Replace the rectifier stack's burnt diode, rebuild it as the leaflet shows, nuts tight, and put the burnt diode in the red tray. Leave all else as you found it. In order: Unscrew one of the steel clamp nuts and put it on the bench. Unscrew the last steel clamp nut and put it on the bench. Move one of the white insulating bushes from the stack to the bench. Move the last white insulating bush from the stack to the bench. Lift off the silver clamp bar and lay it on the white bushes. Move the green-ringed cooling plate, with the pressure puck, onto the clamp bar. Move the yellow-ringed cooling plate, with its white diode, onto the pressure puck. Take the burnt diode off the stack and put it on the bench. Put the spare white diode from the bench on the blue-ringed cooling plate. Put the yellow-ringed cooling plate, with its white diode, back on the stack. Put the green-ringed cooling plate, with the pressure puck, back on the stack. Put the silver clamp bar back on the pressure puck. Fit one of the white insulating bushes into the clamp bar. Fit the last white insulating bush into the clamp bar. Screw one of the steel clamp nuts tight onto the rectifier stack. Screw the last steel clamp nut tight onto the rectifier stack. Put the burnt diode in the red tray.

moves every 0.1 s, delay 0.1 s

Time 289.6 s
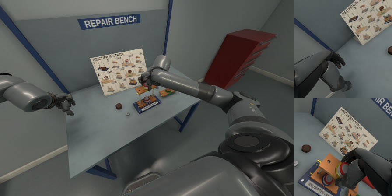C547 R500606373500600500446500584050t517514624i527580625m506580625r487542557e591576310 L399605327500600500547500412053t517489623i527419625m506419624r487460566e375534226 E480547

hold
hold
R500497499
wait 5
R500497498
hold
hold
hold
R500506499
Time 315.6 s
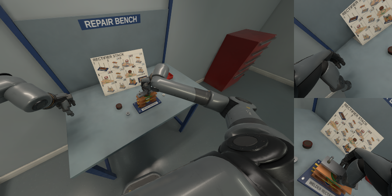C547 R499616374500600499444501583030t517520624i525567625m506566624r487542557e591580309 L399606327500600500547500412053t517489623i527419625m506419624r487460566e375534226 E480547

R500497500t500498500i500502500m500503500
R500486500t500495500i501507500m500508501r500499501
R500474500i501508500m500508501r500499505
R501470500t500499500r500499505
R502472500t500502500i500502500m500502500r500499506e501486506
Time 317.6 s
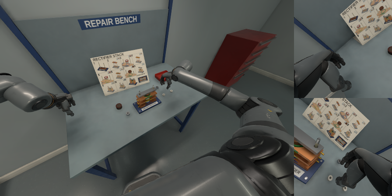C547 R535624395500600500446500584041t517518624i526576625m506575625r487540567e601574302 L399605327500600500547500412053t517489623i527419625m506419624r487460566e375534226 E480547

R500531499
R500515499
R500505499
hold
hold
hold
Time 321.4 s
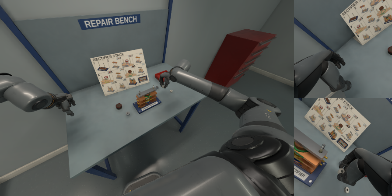C547 R531617392500600500446500584013t516529623i525559625m506558624r486542557e601574302 L399605327500600500547500412053t517489623i527419625m506419624r487460566e375534226 E480547

R462469477
R458476475e488497513
R455485473
R454491472
R455496472499500500500
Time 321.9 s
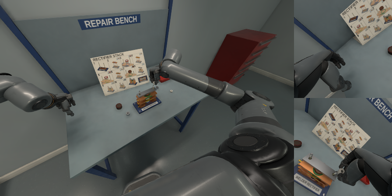C547 R510601380500600500447500585013t516529623i525559626m506558624r486542556e596572308 L399605328500600500547500412053t517489623i527419625m506419624r487460566e375534226 E480547

R456498474
R463499478
R473500484
R486500491
R495500496
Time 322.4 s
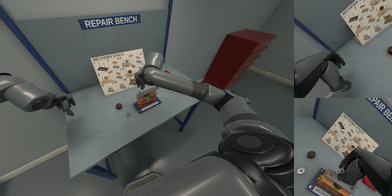C547 R490600367500600499447501585013t516529623i525560626m506558624r486542556e584576315 L399605327500600500547500412053t517489623i527419625m506419624r487460566e375534226 E480547

hold
hold
hold
hold
hold
R501501500
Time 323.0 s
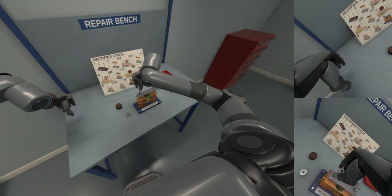C547 R488600366500600499447501585013t516529623i525560626m506558624r486542556e583577315 L399605327500600500547500412053t517489623i527419625m506419624r487460566e375534226 E480547

R501503500500500501500
R500504500
R499505500500500501500
R499505500500500502500
R500505500
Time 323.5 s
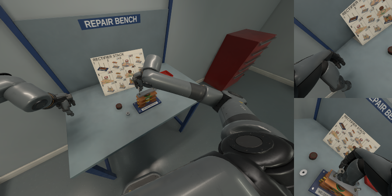C547 R488602366499600499447500585013t516529623i525560626m506558624r486542556e584578315 L399605327500600500547500412053t517489623i527419625m506419624r487460566e375534226 E480547

R500504500
R500505500
R500505500
R500505500
R500505500
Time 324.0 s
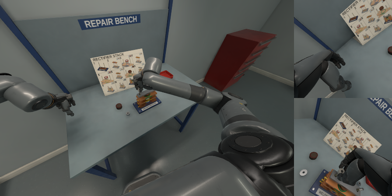C547 R488605367498600499447499585013t516529623i525560626m506558624r486542556e584579314 L399605327500600500547500412053t517489623i527419625m506419624r487460566e375534226 E480547

R500505500
R500504500
hold
hold
hold
R500506500
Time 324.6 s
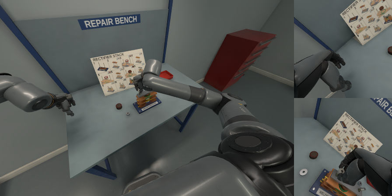C547 R488607367498600499447499584013t516529623i525560626m506558624r486542556e584580313 L399605327500600500547500412053t517489623i527419625m506419624r487460566e375534226 E480547

R500512500
R501515500
R501514500
R500509500
hold
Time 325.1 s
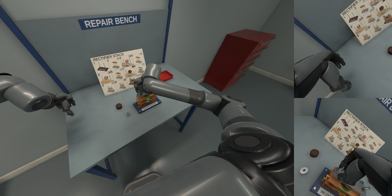C547 R488612367498600499446500584013t516529623i525559626m506558624r486542556e585582312 L399605327500600500547500412053t517489623i527419625m506419624r487460566e375534226 E480547

hold
Rt502511497i499492497m500497499
R500501500t501504499i500497499m500499499
Rt500499500i500501500m500501500
R500499500t500499500i500501500
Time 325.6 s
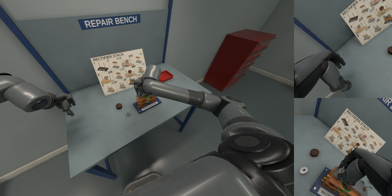C547 R488613367498600499447499584014t516529623i525560625m506558624r486542556e585582312 L399605327500600500547500412053t517489623i527419625m506419624r487460566e375534226 E480547

Rt500499500i500502500m500502500
R500496500t500498500i500502500m500503500
R501487499t500495500i501507500m500507500r500499502
R501477500t500492500i501511499m500510500r500499505
R501476501t500495500i501508499r500499505
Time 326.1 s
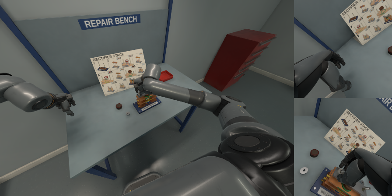C547 R488610366498600499447500584022t516525624i525564626m506563624r487542557e585582312 L399605327500600500547500412053t517489623i527419625m506419624r487460566e375534226 E480547

R504480502t501500500r500499506e503489504
R511488506r500499505
R521494512r500499504
R532499519i500499500
R540499524r500500501
